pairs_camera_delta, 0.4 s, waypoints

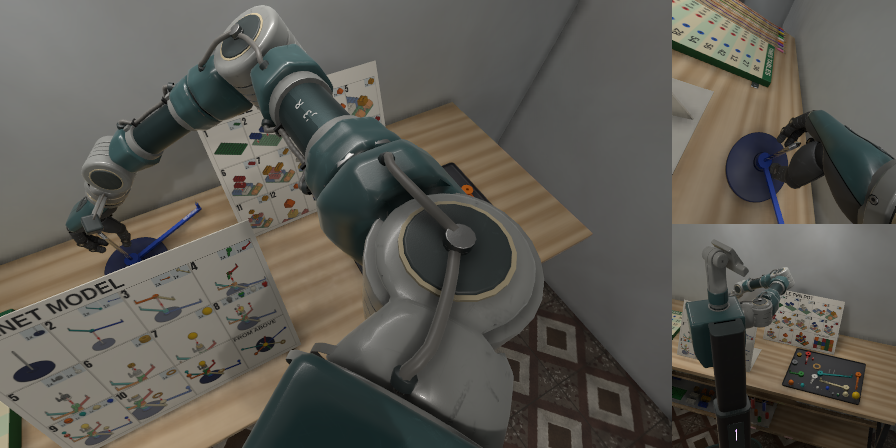R -463 40 671, 1 59 81, -99 11 -6, 32, tips 15 23 124, 24 70 125, 6 70 125, -10 40 66, -21 39 60. Base. Head -62 58. Camera 696, 0 -53 -85

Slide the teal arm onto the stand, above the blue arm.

position x=+6 y=-42 z=-65 rotation rx=+5.6 ry=-1.4 rz=-1.1 grip=+1 thumb thumb_x=+0 thumb_y=+0 thumb_z=+0 index index_x=+0 index_y=+0 index_z=+0 middle middle_x=+0 middle_y=+0 middle_z=+0 ring ring_x=+0 ring_y=+0 ring_z=+0 little little_x=+0 little_y=+0 little_z=+0 | base forward=+0 left=+0 turn_left=+0.0
